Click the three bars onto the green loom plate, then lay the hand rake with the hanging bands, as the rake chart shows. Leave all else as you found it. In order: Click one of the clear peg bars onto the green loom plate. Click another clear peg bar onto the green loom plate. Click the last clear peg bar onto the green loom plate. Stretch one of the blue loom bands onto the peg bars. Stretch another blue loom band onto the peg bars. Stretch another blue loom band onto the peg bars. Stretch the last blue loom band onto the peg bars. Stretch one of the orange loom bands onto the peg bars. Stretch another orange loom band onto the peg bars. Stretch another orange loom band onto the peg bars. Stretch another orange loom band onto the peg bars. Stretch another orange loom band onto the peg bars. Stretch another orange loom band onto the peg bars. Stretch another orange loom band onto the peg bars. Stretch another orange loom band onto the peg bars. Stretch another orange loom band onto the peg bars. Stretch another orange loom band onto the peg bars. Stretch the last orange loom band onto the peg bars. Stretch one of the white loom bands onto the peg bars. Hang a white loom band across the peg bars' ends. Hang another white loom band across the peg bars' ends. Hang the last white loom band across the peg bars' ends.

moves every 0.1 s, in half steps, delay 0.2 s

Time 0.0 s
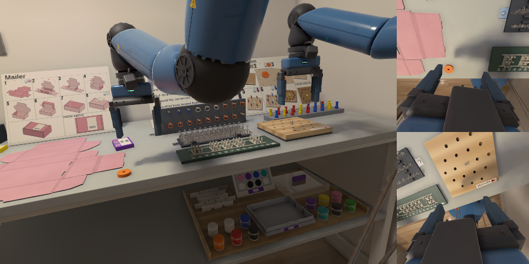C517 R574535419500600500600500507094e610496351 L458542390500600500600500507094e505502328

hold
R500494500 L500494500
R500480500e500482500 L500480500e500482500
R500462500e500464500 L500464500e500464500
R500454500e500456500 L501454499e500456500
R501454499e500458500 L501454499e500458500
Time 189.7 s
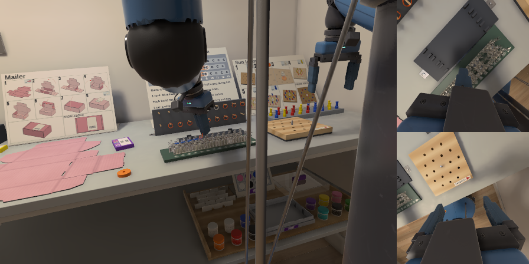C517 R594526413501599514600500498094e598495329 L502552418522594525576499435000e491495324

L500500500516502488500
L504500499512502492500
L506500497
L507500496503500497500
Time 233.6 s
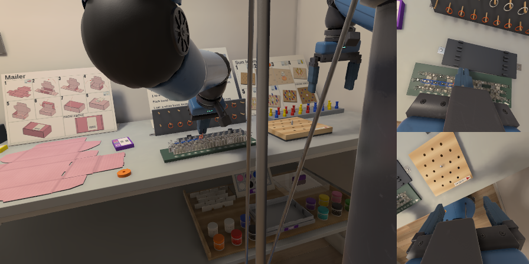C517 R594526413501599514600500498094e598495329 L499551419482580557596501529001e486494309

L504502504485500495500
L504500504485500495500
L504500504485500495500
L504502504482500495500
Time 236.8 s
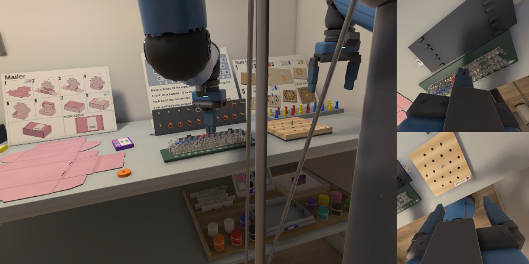C517 R594526413501599514600500498094e598495329 L506553418500600500586500449001e493494339

L506500492500572500500
L505500490500572500500
L503500492500572500500
L502500490499570499500
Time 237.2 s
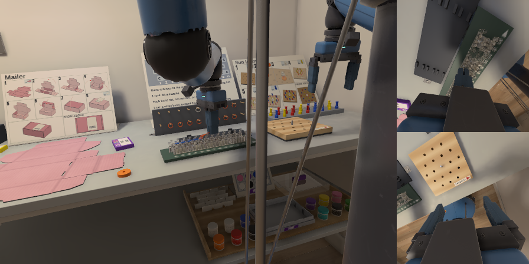C517 R594526413501599514600500498094e598495329 L508553417500600500552500415001e493494338

L500500492500562497500
L500500494500550494500
L500500497498528489500
L500500497496510484500
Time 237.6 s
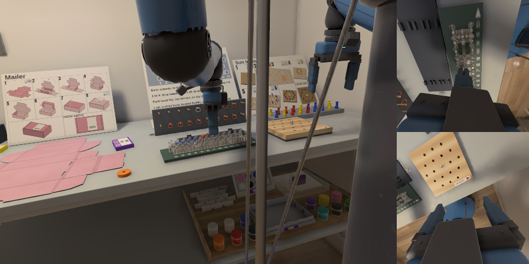C517 R594526413501599514600500498094e598495329 L508553415501600500495500400001e493495336

L499500499497504481500
L499500499495502480500
L500500500495502480500
L500500500495502480500
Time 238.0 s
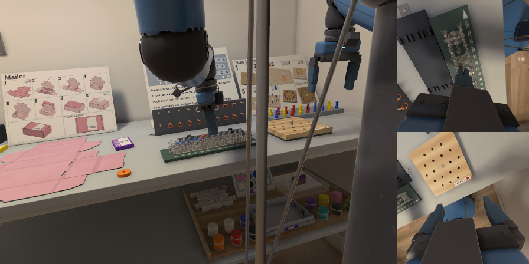C517 R594526413501599514600500498094e598495329 L508552414512599498481500402001e492495336

L500500500497500481500
L500500500497500481500
L499500499498502480500
L499500499497502479500
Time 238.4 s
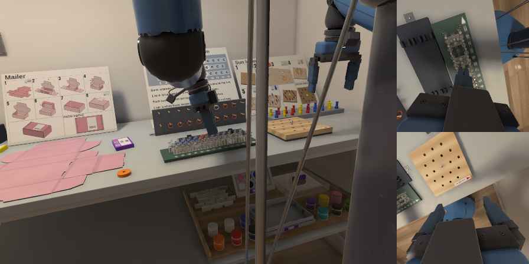C517 R594526413501599514600500498094e598495329 L508552414527596494480500402001e491494338

L500498500495502480500
L500500500495502483500
L500500497498502489500
L497500494499500493500
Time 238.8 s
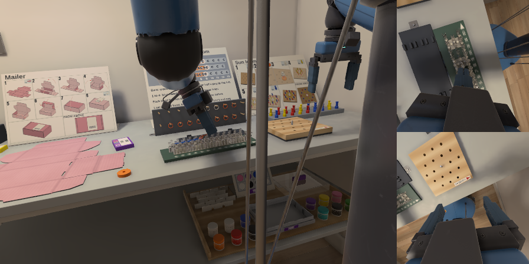C517 R594526413501599514600500498094e598495329 L507552414540591491479500402001e490494340

L498500491
L498500489
hold
hold
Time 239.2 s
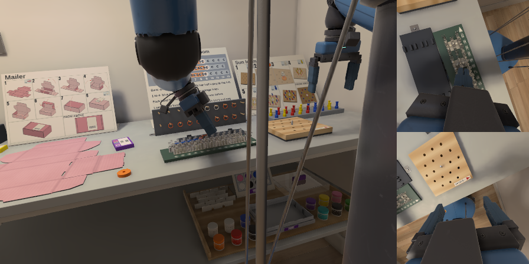C517 R594526413501599514600500498094e598495329 L507552414547587489478500403001e489494341

hold
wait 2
L500500500
hold
hold
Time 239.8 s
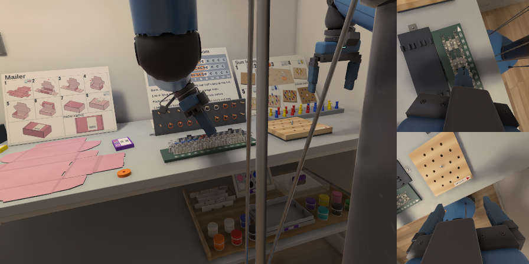C517 R594526413501599514600500498094e598495329 L507552413547588489478500403001e489494340

hold
hold
L501500499500500500506
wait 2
L501500501
L501500507
L502498509
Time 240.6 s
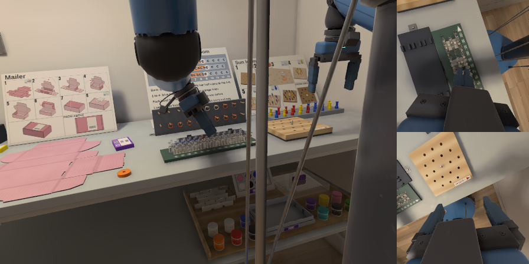C517 R594526413501599514600500498094e598495329 L507552413547588489478500403005e489494340

L502498511
L502498509
L501496504
L503494500503508503500
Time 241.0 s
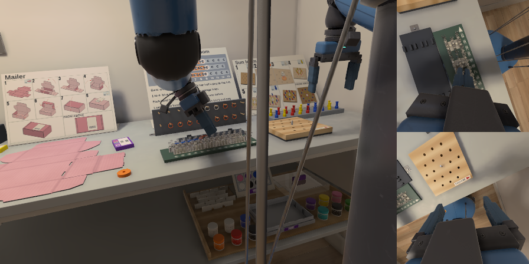C517 R594526413501599514600500498094e598495329 L507552414547588489478500403005e489494341

L503496497507520510500
L503498494509532519500
L502500496510540523500
L500498497508536520500
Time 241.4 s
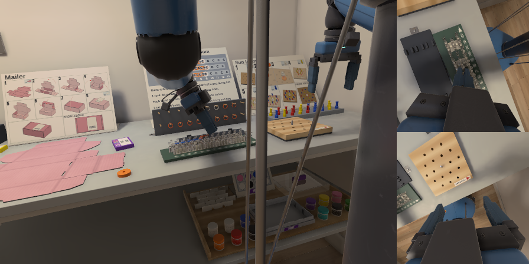C517 R594526413501599514600500498094e598495329 L508551415543589488471501404005e490494342

L499494499504524513500
L497494500503498500500
L496496501503470489500
L493498504504450480500
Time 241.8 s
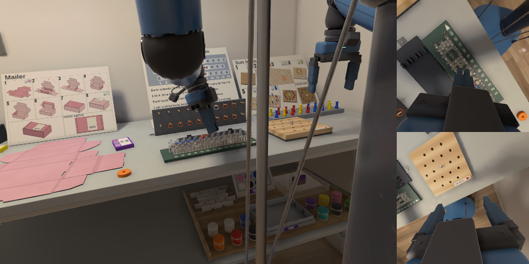C517 R594526413501599514600500498094e598495329 L508551414526595485448501415005e491494343

L491498505504442475500
L488498505500440470500
L487498507497440467500
L487498507494444464500
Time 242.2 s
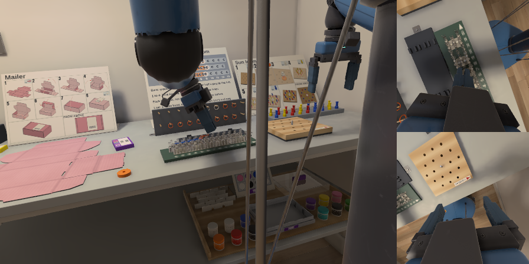C517 R594526413501599514600500498094e598495329 L507550415539592496473507404005e490495336

L488498505493452466500
L491502505494466476500
L496508501498484489500
L499512499499496496500
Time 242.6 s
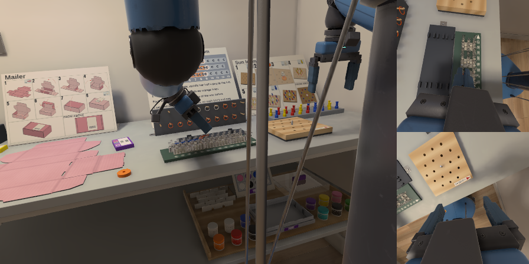C517 R594526413501599514600500498094e598495329 L504549416561577516522503403005e490495330

L500512500
L500510500
hold
L501498499
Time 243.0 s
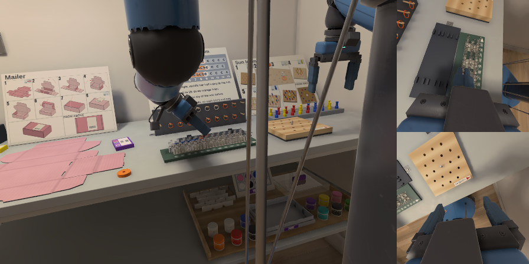C517 R594526413501599514600500498094e598495329 L503552416564574520529500404005e490495330

L501490499
L500484500
L500482500
L500486500
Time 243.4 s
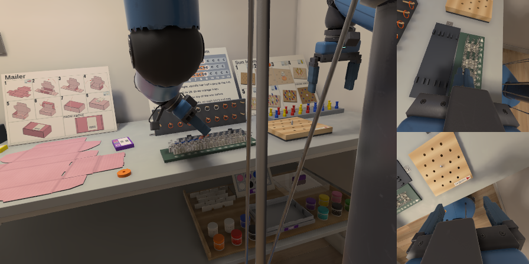C517 R594526413501599514600500498094e598495329 L503551416564574520529500404005e490495329

hold
L500498500
hold
hold
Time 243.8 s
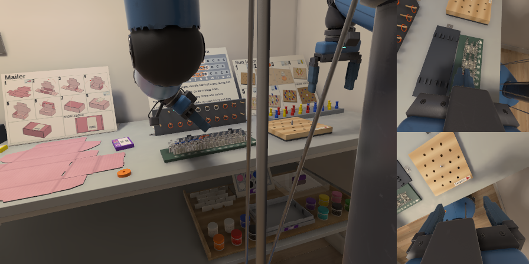C517 R594526413501599514600500498094e598495329 L503548416564574520529500404005e490495329

L501496501501500501495
L504480504
L509464513501498507500
L525462536502498517500
L541468560506496527500
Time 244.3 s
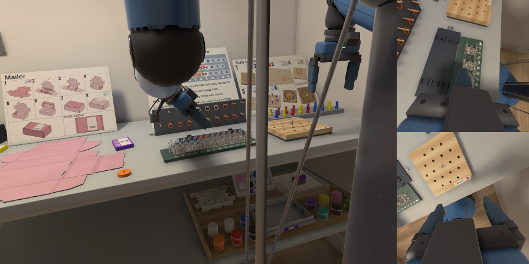C517 R594526413501599514600500498094e598495329 L504545417563575520530501404000e490495329

L549472571507496534500
L554474576507496537500
L553474579508494536500
L553474579508494536500
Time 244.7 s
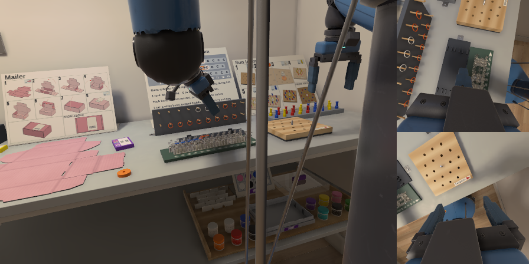C517 R594526413501599514600500498094e598495329 L513538430544586525531512406000e490495334

L554474576507496537500
L554474576507496537500
L552476577508496536500
L551476579508494536512
